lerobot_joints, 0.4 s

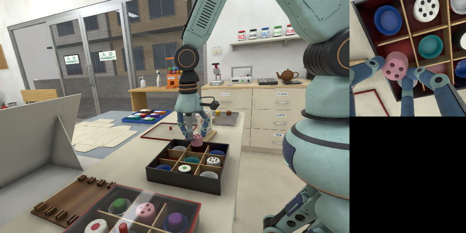R joints -17 23 122 -4 28 -25, 374 115 85, -1 0 -100, 71 71 -1, 23, tips 0 -47 147, 6 2 147, -5 2 147. Torso joints 290. Base. Camera 196 653 320, 38 -88 -27, -92 -38 -7
{"j1.pos": -16.5, "j2.pos": 23.0, "j3.pos": 122.4, "j4.pos": -4.3, "j5.pos": 28.4, "j6.pos": -24.6, "grip.pos": 16, "thumb_x.pos": 0.0, "thumb_y.pos": -46.8, "thumb_z.pos": 146.8, "index_x.pos": 6.3, "index_y.pos": 2.1, "index_z.pos": 146.6, "middle_x.pos": -5.2, "middle_y.pos": 2.5, "middle_z.pos": 146.8, "t1.pos": 289.8, "forward.pos": 0.0, "left.pos": 0.0, "turn_left.pos": 0.0}

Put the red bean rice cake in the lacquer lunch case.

{"j1.pos": -16.7, "j2.pos": 27.6, "j3.pos": 122.3, "j4.pos": -5.1, "j5.pos": 23.9, "j6.pos": -23.6, "grip.pos": 6, "thumb_x.pos": 0.0, "thumb_y.pos": -38.4, "thumb_z.pos": 145.7, "index_x.pos": -6.0, "index_y.pos": -3.7, "index_z.pos": 139.4, "middle_x.pos": 6.7, "middle_y.pos": -4.2, "middle_z.pos": 139.0, "t1.pos": 289.8, "forward.pos": -0.1, "left.pos": 0.1, "turn_left.pos": 0.0}
